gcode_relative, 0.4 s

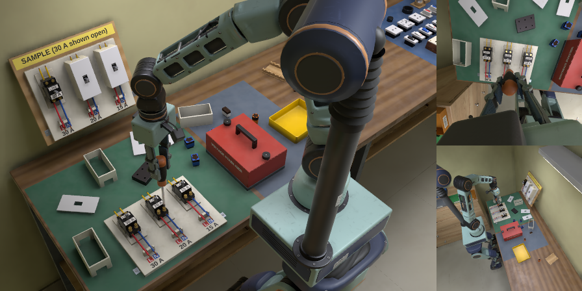R 318 278 1026, 0 -1 -100, 40 -92 1, 32. Base. Camera -399 664 1920, 55 -44 -71, -62 -79 1

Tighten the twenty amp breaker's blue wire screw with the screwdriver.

G91 G1 X2.4 Y-3.1 Z-0.3 A0.3 B0.1 C50.6 S0.0
